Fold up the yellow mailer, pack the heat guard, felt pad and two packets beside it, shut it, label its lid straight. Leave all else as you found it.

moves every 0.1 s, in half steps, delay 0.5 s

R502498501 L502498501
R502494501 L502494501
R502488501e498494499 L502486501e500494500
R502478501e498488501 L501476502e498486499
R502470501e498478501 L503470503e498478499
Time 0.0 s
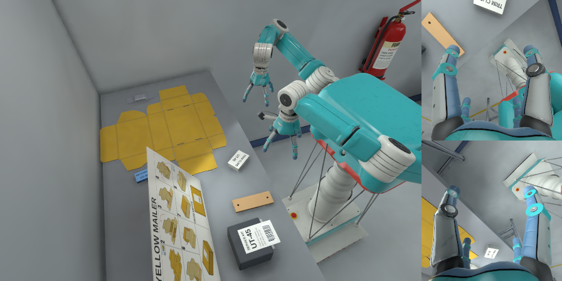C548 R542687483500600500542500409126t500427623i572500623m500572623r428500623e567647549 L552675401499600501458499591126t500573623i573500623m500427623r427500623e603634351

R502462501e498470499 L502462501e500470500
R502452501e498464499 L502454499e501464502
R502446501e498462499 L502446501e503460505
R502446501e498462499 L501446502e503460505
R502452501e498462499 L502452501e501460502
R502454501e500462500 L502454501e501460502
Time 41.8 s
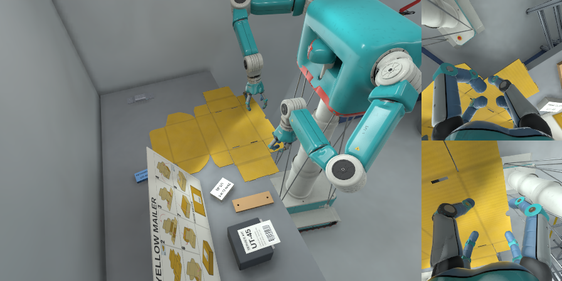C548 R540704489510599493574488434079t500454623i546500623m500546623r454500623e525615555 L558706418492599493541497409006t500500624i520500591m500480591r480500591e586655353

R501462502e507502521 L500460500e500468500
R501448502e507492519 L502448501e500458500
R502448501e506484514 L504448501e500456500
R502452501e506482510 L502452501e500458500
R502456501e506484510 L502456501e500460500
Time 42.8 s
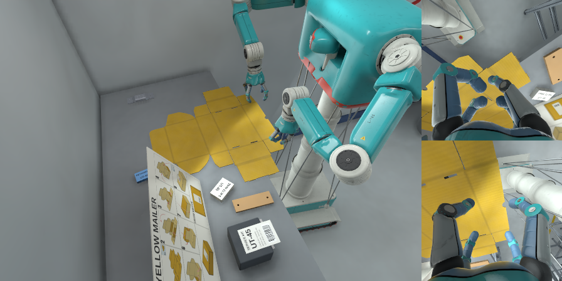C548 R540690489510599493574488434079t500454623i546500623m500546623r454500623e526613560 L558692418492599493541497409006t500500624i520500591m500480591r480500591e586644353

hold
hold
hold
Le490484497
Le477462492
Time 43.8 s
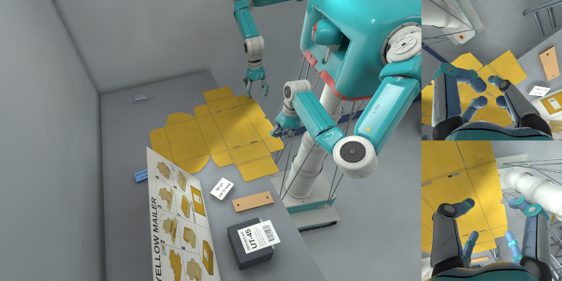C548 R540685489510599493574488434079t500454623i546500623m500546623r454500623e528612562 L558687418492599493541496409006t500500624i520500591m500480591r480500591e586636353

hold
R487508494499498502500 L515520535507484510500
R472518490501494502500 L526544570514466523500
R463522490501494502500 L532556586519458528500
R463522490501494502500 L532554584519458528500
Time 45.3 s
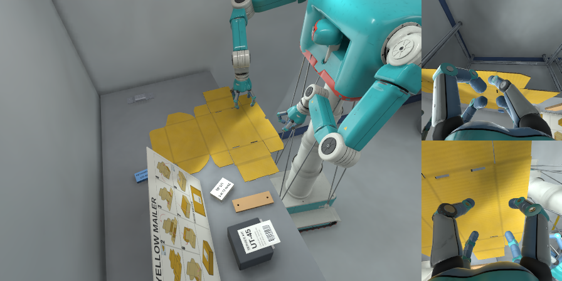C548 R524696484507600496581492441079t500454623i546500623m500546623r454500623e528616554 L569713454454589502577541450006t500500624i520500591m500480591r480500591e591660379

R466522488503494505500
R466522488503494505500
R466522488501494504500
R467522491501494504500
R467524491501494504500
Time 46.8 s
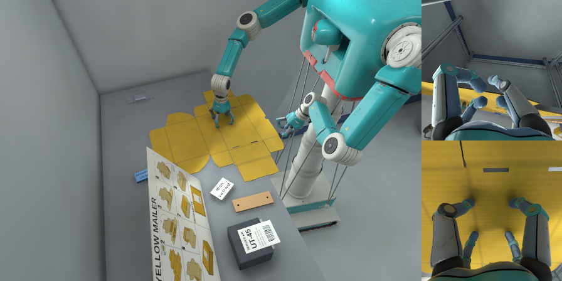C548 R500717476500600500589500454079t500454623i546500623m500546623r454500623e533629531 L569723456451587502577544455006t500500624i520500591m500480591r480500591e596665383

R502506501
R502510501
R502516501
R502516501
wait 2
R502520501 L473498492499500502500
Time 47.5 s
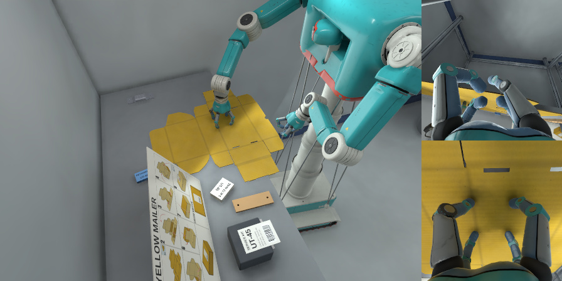C548 R500718476500600500589500454079t500454623i546500623m500546623r454500623e533630530 L569723456451587502577545455006t500500624i520500591m500480591r480500591e596665383

R502522501r499500500 L449492488
R502524501 L453474503499500496500
Ri499500502 L469456529499502489500e462486524
L470452546499502489500t500499499
L464456552499502489500
Rm500501501 L457458556499502489500t500495497
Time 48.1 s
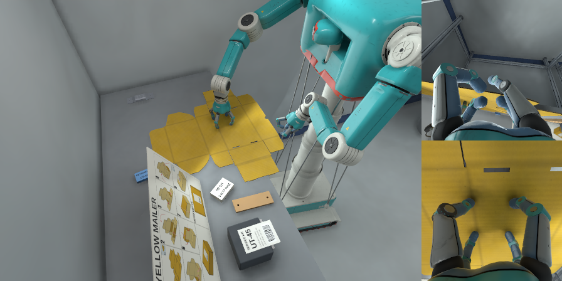C548 R500718476500600501589500454079t500454623i547500622m500546623r454500623e534630529 L568723455450587502577545455006t500500624i520500591m500480591r480500591e596664383

Rr498500501 L451456555496504491500
L447456539495508488500
L442456521496510486500t500492496
Rt500501500 L434460500496512484500
Ri498500503 L426468483499514483500t500491495
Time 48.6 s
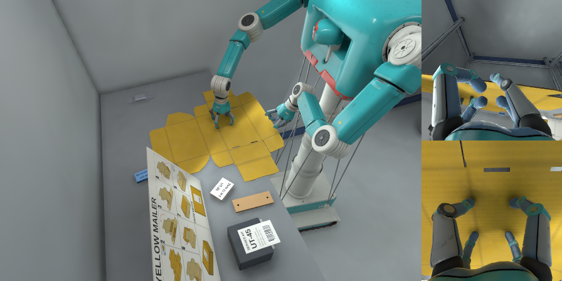C548 R500718476500600501589501454079t500453623i547500622m500546623r454500623e534630529 L559714462457590501580539453012t500506626i520500591m500480591r480500591e587661390

L426486467507514481500t500490495
Rr497500501 L430500455516514482500t500490494e483472451
R503526503 L441512444519510485500t500491495
R503526503t500499500i498500502 L451520438518504488500
L468522451510502493500t500497498
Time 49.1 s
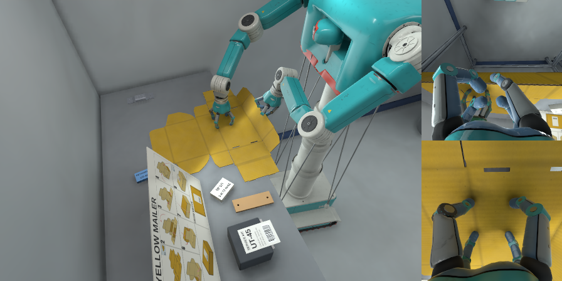C548 R500718476500600501589500454079t500454623i547500623m500546623r454500623e534630529 L546704471468595501580527446011t500505626i520500591m500480591r480500591e576655399

L482520470503500497500t500499499
Rr496500501 Lt500502501
L494506492t500503502
Ri497500502 Lt500502502
Lt500503503
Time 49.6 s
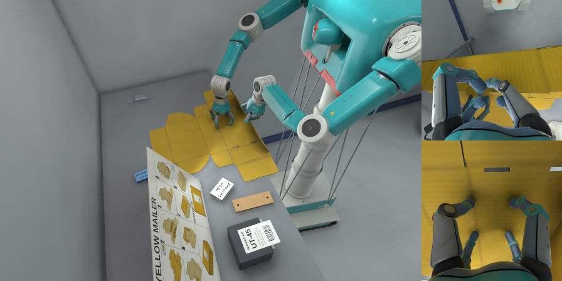C548 R500718476500600501589500454079t500454623i547500623m500546623r455500623e534630528 L531704460484597516578522441000t500493619i520500591m500480591r480500591e573649387

Lt500504503
Lt500506504
Rr495500501 L497504497t500507505
Lt500508505
Ri497500501m500501500r495500500 Lt500509505
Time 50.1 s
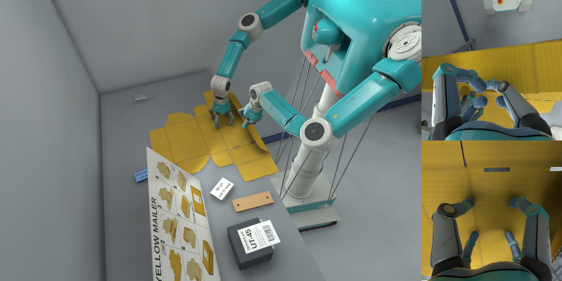C548 R500718476500600501589500454079t500453623i547500623m500546623r455500623e534630528 L530706457485597517578522441000t500492618i520500591m500480591r480500591e574649385

Lt500509505
Lt500509505
Lt500508504
Rr494500501
Ri496500502
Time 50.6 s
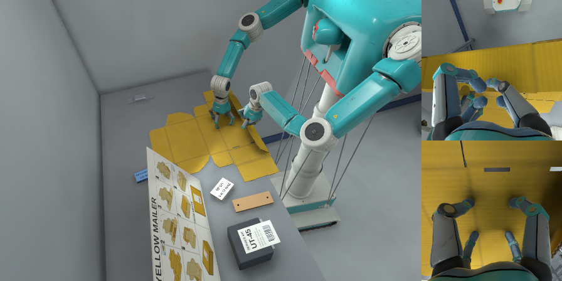C548 R500718476500600501589500454079t500453623i547500623m500546623r454500623e534630528 L529706456485597517578522441001t500495621i520500591m500480591r480500591e574649385

hold
L500502494t500503501
Rt500501500 L519482483495500503500t500502501
L537462471488500505500t500501500
L531452463486502506500t500499500
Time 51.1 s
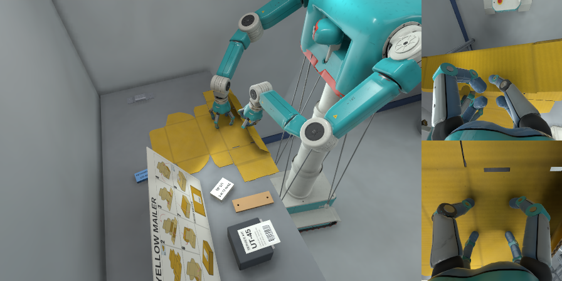C548 R500718476500600501589500454079t500453623i547500623m500546623r454500623e534630528 L529706456485597517578522441009t500502625i520500591m500480591r480500591e574649385

Rr493500501 L513452460488508505500t500498499
L491464460490520499500
L474480459490530493500t500497498
L467488462490534491500t500497498
L469490464490534491500
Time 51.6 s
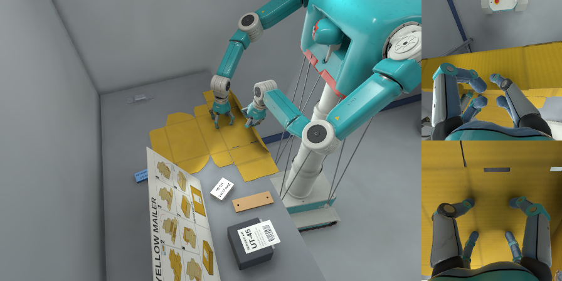C548 R500718476500600501589500454079t500454623i547500623m500546623r454500623e534630528 L534702453483598514577522440011t500505625i520500591m500480591r480500591e575649381

Rt500499500 L471490465490534491500
Ri495500502 L474492468492530491500
L481494478495518495500
L490498491499508498500
Rr492500501 L495498496
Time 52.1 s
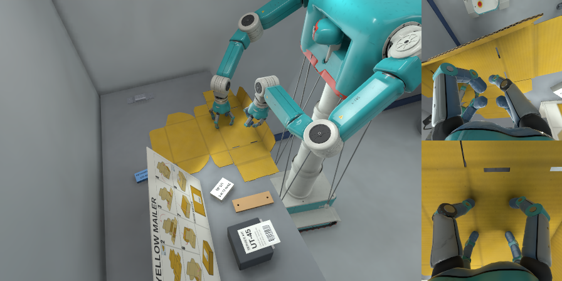C548 R500718476500600501589500454079t500454623i547500623m500546623r454500623e534630529 L532694443486599507564514424008t500501624i520500591m500480591r480500591e572641374

hold
Rm500501500
hold
hold
hold
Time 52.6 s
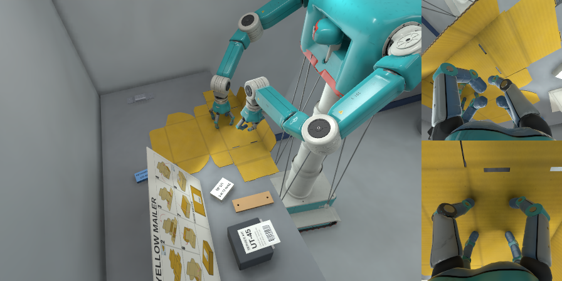C548 R500718476500600501589500454079t500453623i547500623m500546623r454500623e534630529 L527692436493600504546506412007t500500623i520500591m500480591r480500591e568635372

L496502501
L494502500
hold
Ri495500503 L496500499
hold
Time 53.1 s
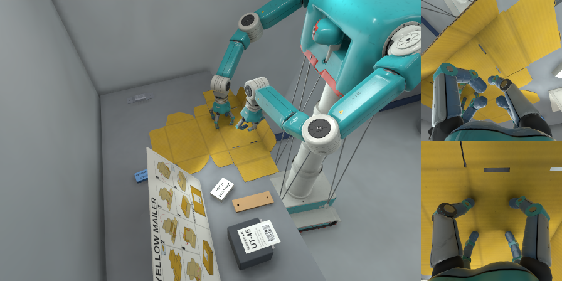C548 R500718476500600501589500454080t500453623i547500623m500546623r454500623e534630529 L527692436493600504546507412007t500500623i520500591m500480591r480500591e568635372

Rr492500500
Rr492500500 Lt500502501i500500502m500500502r500500501
Rm500499500 Lt500516506i505500515m500495515r495500514
Ri496500502 Lt500542508i523500530m500476530r476500530
Lt500557502i544500529m500456529r456500529
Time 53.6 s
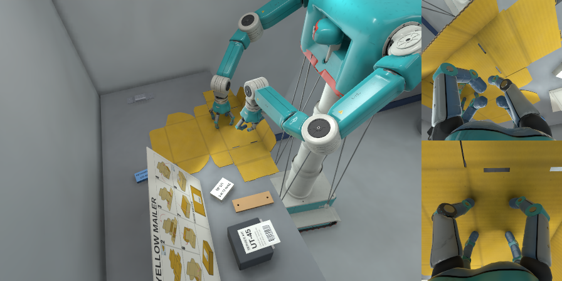C548 R500718476500600501589500454080t500453623i547500623m500547623r454500623e534630529 L527693436493600504546507412007t500500623i520500591m500480591r480500591e568635373

Lt500550496i546500516m500454516r454500516
Lt500534492
Li514500498m500486498r486500498
Ri497500501 Lt500507497m500496499r496500499
hold
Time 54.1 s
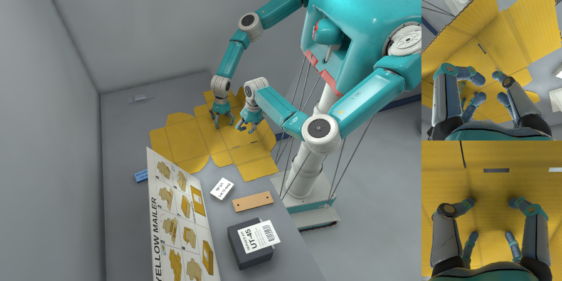C548 R500718476500600502589501454080t500453623i546500623m500547623r453500623e534630528 L527693436493600504546507412031t500518629i526500608m500474607r474500607e568635372

R502520501t500493500i505500502m500507500r485500500 Lt500493500i494500500m500507500r507500500
R504508501t500485500i515500502m500518500r474500498 Lt500488500i488500500m500512500r512500500
R512498501t500478500i528500500m500527499r464500494 Lt500489500i489500500m500511500r511500500
R532492503t500483500i534500496m500521499r480500497 Lt500491499i490500499m500510499r510500499
R557490504i527500492m500510499r496500500 L496498484502504507500t500494499i490500499m500511499r511500499
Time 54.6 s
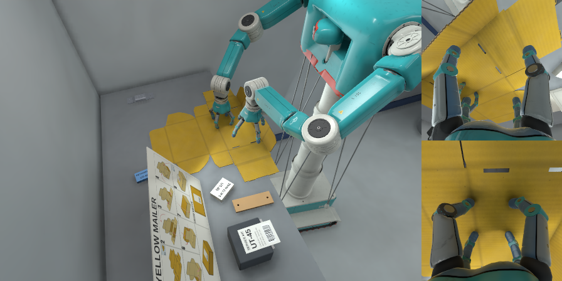C548 R500718476500600502589501454080t500453623i546500623m500546623r453500623e534630528 L527693436493600504546507412126t500572624i572500623m500428623r428500623e568635372

R577492501496500501500t500496500i505500498r506500503 L482500445515512521500t500495500i489500500m500511500r511500500
R575502500i494500502r506500503 L470504408526516532500t500495500i495500500m500505500r505500500
R544514498i494500502 L464508394531518538500t500493500i495500500m500506500r505500500
R516518501499500502500i498500500 L456516406533514538500t500492500i496500500m500504500r504500500
R506512502498500508500i500500498 L443532432540504534500t500497500i488500499m500512499r512500499
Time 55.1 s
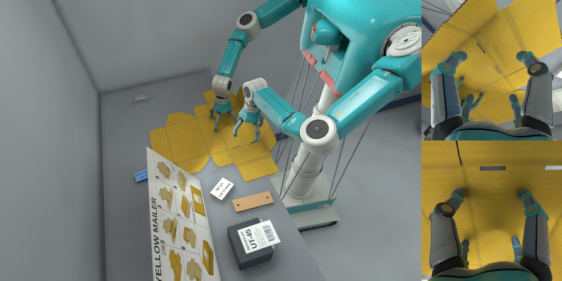C548 R503717476500600501589500454126t500432624i571500624m500571623r421500620e533629532 L526693435493600504546506412105t500559624i559500624m500441623r441500623e568635372

R505510504495500511500e498500508 L431548457546496530500t500502500i498500500m500501500r502500500
R505508504493500510500i499500497 L424558481547488524500t500498500
R505506504492500512500t500501500i498500498 L434554498541484518500
R505506504494502513500 L462534504524488511500
R505506504494502513500i497500501m500499501 L486512504509494505500
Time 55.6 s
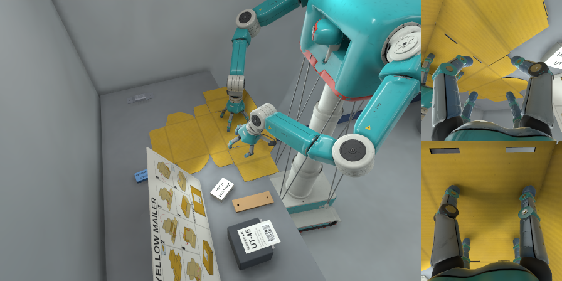C548 R516718476499600499589501454126t500427623i573500624m500573623r427500623e532630538 L517695415469591527529536412084t500549623i549500623m500452623r452500623e586634352

R505504504494500515500i497500502 L495500503504498501500
R505504504494500513500i496500503 L499500502
hold
Rt500502501i496500503
Ri496500503m500499500
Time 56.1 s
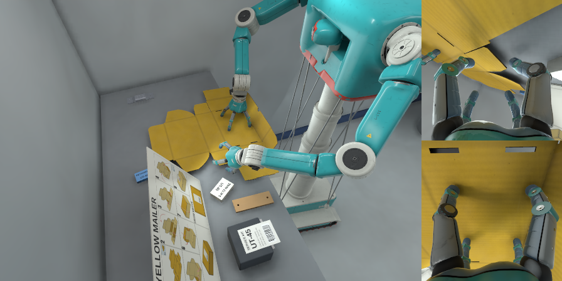C548 R516718476488599496588509454126t500427623i574500620m500574622r427500623e532629540 L500708410450569553525570433079t500547623i546500623m500454623r455500623e591645357

hold
Ri495500502m500499500
Ri495500502
L503496503
R499508502m500499501
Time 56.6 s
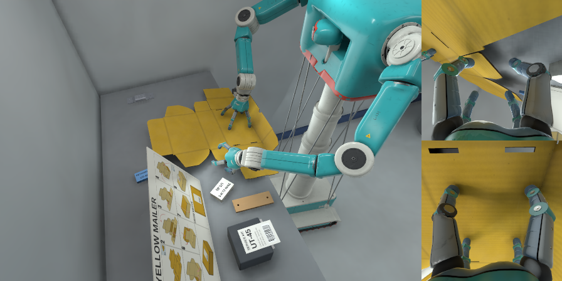C548 R517718476480598493588515454126t500427623i574500622m500573623r427500623e532629542 L500708410449567553526571435079t500546623i546500623m500454623r454500623e591646358

Rt500503501
Ri495500503
Ri494500503r501500500
Rm500498500
L497496512
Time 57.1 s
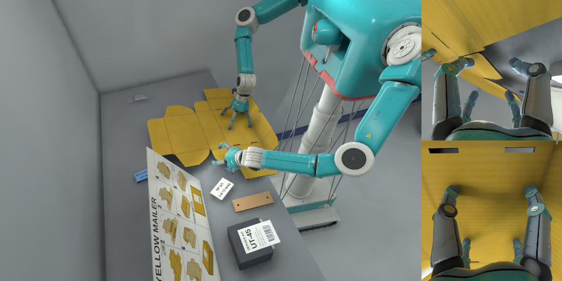C548 R517718476480598494588515454126t500427623i574500623m500573623r427500623e532629542 L500708410449567553526571435079t500546623i546500623m500454623r454500623e591646358

L492496529
L489498540
L489498538
Ri493500502 L499492533486508504500
Rt500503502m500499501 L511484526470520510500
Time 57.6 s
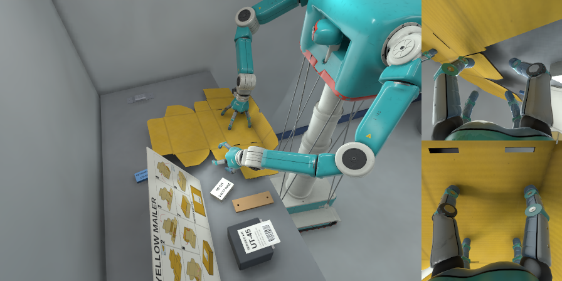C548 R517718476480598494588515454126t500427623i574500623m500573623r427500623e532629542 L500708410449568553526571435079t500546623i546500623m500454623r454500623e591646358

R499508502496500499500r501500501 L518480524462528510500
R499508502497500497500 L519484520459530507500
R499508502500500494500t500504501 L517488521457532504500
R498508501500500492500 L515494521458534503500
R498508499499500489500 L512498522459534499500
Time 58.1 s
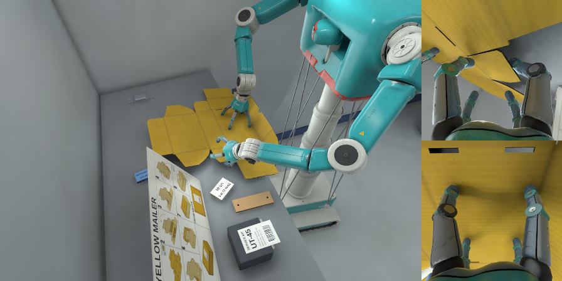C548 R517718476480598494587515454126t500427623i574500623m500572623r427500623e532629542 L498708419449569552523569431079t500546623i546500623m500454623r454500623e587646362

R498508499498500491500i492500503 L510500522459532492500
R498508499500500492500 L509500519459532490500
R500508500500500492500r500500499 L509502519461534491500e449468540
R500508500500500492500m500499500 L510504517462536489500
R500508500498500491500 L508504517465536486500t500499500
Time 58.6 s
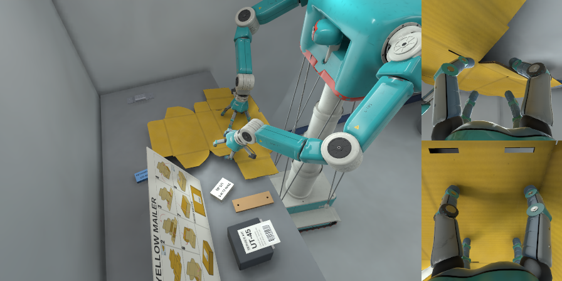C548 R517718476484599495588512454126t500427623i573500623m500573623r427500623e532629541 L503705424457583536496539408080t500547623i546500623m500454623r454500623e580640362

R498510501501500490500 L492498512467526484500
R498510501502500486500 L472486504468512487500
Ri491500503 L469484499477504492500
R500508500497500495500 L481490501489502495500t500499499
Rr500500501
